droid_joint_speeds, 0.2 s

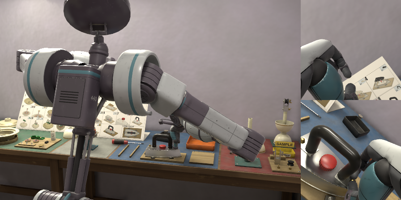R joints 57 49 -56 117 33 -68 42, 640 -157 60, -1 -2 -100, 95 30 -2, 0, tips 24 46 133, 27 72 135, 9 53 85. L joints 117 54 -101 106 38 -56 74, 848 245 343, 37 2 -93, -93 -4 -37, 5, tips 25 -40 134, 26 -77 136, 9 -54 92. Torso joints 506. Base. Camera -988 -625 677, 92 35 -20, 35 -93 0

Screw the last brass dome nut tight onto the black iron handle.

[0.26, 0.18, -0.19, -0.26, 1.11, 0.69, -1.67, 1.00, 0.001, 0.005, -0.001, 0.000, 0.000, 0.000, 0.000, 0.000, -0.007, 0.00, 0.00, 0.00, 0.00, 0.00, -0.01, 0.00, 0.96, 0.000, 0.000, 0.000, 0.000, 0.000, 0.000, 0.000, 0.000, 0.000, 0.000, 0.000, 0.000, 0.00]
